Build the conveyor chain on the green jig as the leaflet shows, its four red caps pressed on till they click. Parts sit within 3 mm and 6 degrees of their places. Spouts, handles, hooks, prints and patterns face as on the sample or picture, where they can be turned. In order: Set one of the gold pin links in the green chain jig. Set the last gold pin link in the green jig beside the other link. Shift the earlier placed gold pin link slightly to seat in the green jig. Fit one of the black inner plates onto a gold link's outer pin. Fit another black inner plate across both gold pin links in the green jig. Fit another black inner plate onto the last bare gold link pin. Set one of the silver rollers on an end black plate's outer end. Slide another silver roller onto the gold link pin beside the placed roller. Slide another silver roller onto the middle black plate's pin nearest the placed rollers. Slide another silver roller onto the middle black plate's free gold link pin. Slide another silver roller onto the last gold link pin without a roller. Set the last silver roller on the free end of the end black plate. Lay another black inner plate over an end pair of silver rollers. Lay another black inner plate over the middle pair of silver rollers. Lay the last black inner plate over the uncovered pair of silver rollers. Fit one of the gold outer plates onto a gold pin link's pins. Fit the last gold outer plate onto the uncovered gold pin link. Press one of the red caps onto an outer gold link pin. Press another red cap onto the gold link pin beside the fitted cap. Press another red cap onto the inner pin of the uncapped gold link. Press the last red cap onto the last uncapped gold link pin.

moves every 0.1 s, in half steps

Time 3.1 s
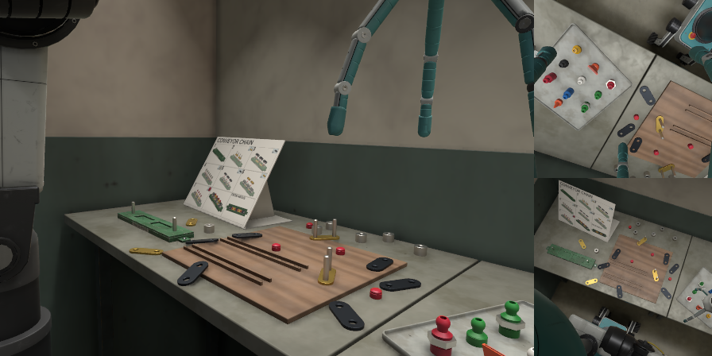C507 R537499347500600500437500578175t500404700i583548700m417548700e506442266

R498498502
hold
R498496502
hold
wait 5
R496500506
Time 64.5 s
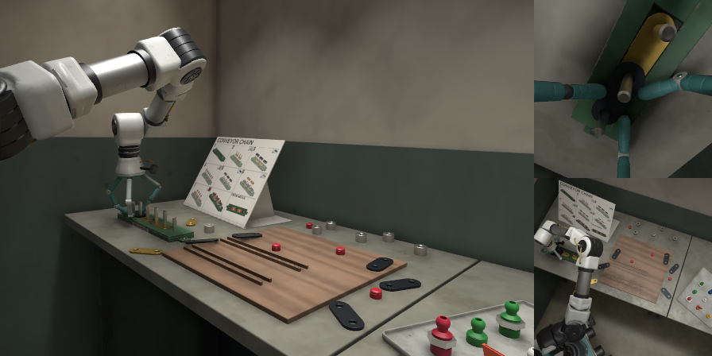C507 R397572533501599511427509433038t500473667i521513667m480513667e446461461

Rt500497500i502501500m498501500
Rt500497502i503502500m497502500
Rt500499500i504501500m496502500
hold
R498494498t500500499m498500500
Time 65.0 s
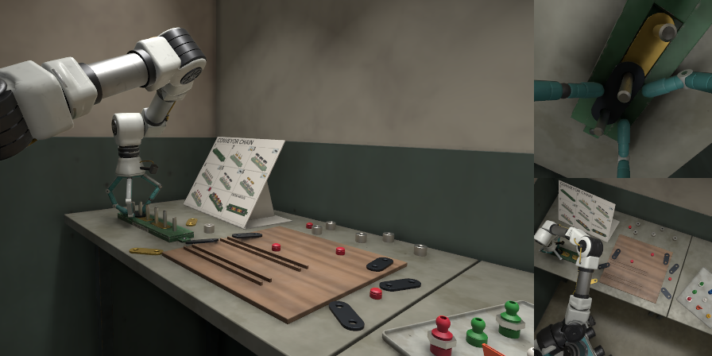C507 R397572533501599511427509433046t500470667i526515667m475515667e446461461

R498478498
R500454496m499500500
R509426487500498500500
R524410474498494498500
R548424447496486494500
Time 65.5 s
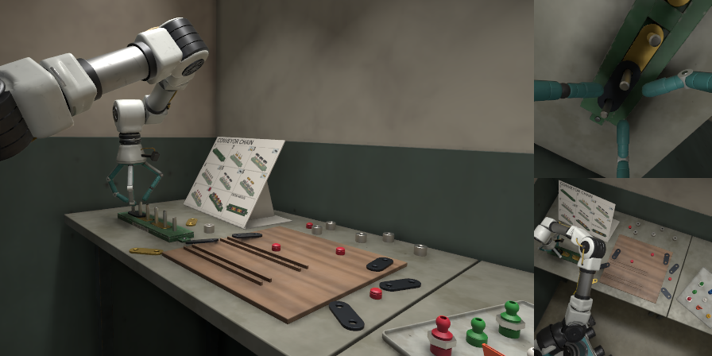C507 R399561531502599511428509431047t500470667i526515667m474515667e448457457

R572448425495480492500e567494427
R589474408493476489500e580510418
R595488403493474489500e582522414
R597496401493474489500e581532410
R595502401491474489500
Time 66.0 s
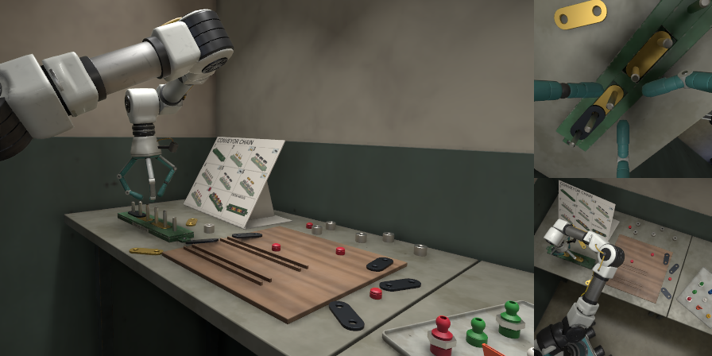C507 R418556512506599508441510420047t500470667i526515667m474515667e463458440

R595506401491474489500
R595510401491474489500
R597514401491474489500
R595516403489474489500
R589520408491476491500e559634402
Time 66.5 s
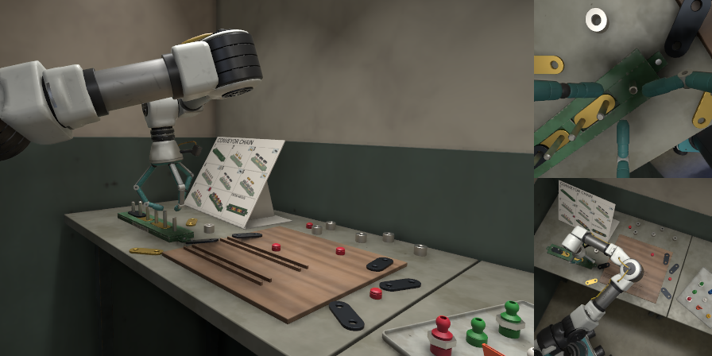C507 R439559492512599504458509410047t500470667i526515667m474515667e479471419

R578520415491478491500e548670411
R574526421491478491500e532716424
R574532423491478491500i500500501e509726426
R572538425491482491500e493680429
R561540436493488491500e489614435
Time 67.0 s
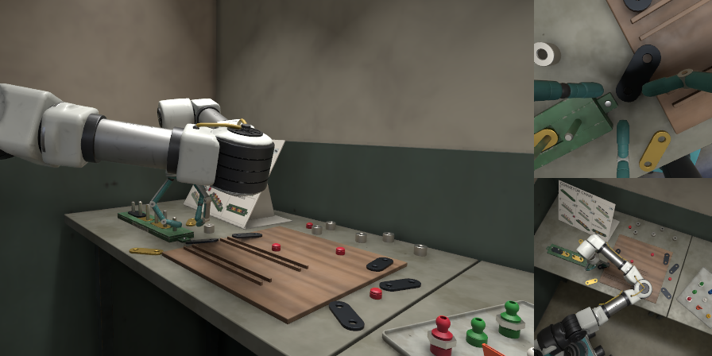C507 R454566477515599501473505404048t500470667i526515668m474515667e485511401

R541532455494494494500e494556447
R522520475496496496500
hold
hold
hold
hold
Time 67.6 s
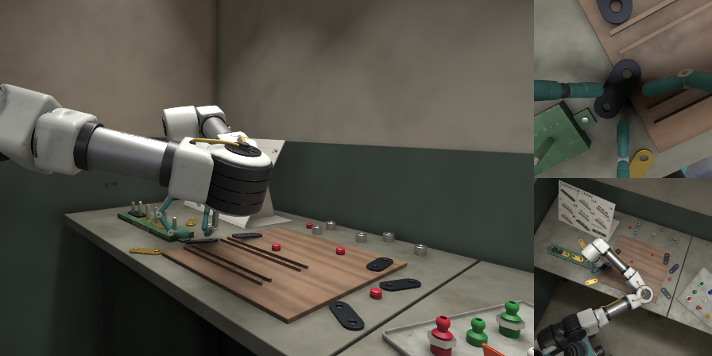C507 R459569472517598499476504403048t500470667i526515668m474515667e484518395

hold
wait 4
R498510500
R498520500e501500490
R498526498e501498488
R500524498e501496488
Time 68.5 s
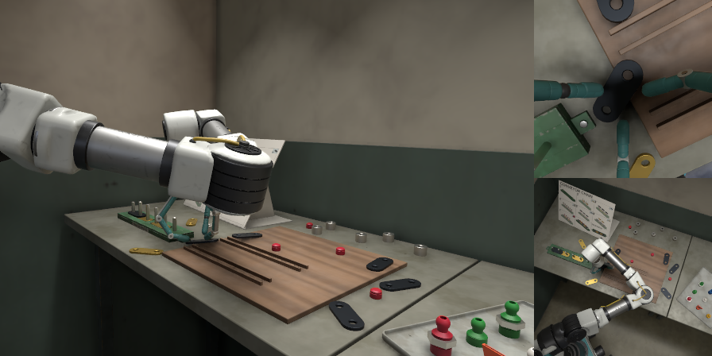C507 R459572472518598499476503403048t500470667i526515668m474515667e484518395

Re501498490
hold
hold
hold
Rt500503500i498499500m502499500
R498498498t500505500i496498500m504497500
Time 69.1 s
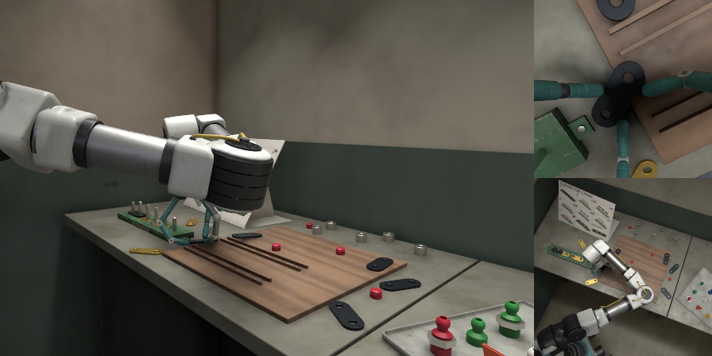C507 R459574473518598499476504403047t500470667i526515668m474515667e484517394

Ri495497500
Rt500501500i499499500m501499500
Rt500503499i497498498m503498498
Rt500504498i496497497m505497497
Rt500505498i495497498m505497498
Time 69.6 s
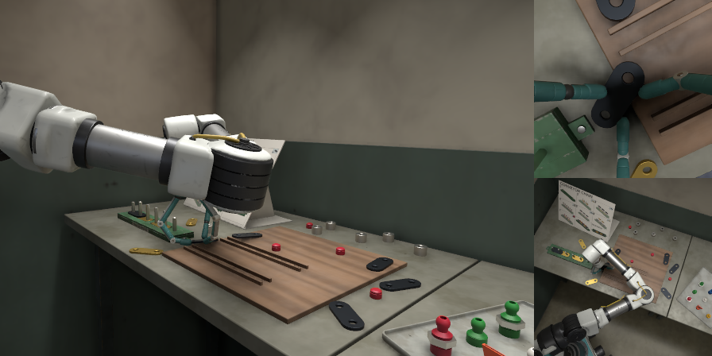C507 R459574472518598499476504403039t500474667i522513667m478513667e484517394

hold
hold
hold
hold
R498488498
R498478498
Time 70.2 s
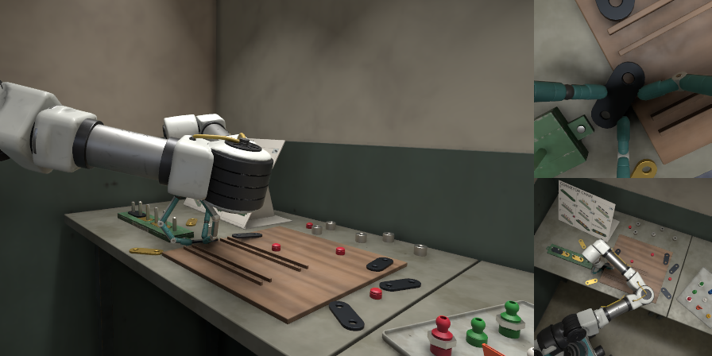C507 R459574472518598499475503403037t500474667i520513667m479513667e484517394

R496468498
R496464500
R498472500
hold
R498492498
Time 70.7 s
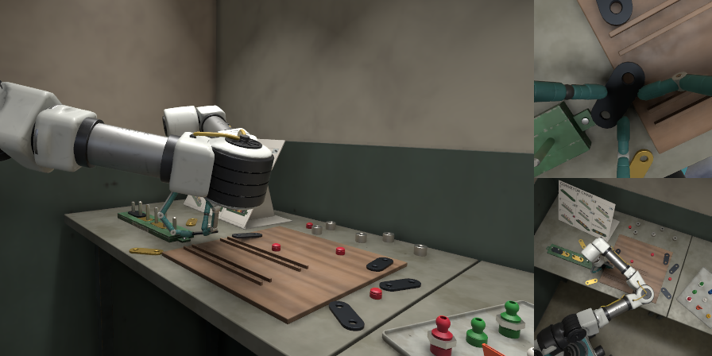C507 R459569472518598499475504403037t500474667i520513667m479513667e484516395

hold
hold
R496476500
R490456505502502500500
R466438528506512500500
R440434554510522503500
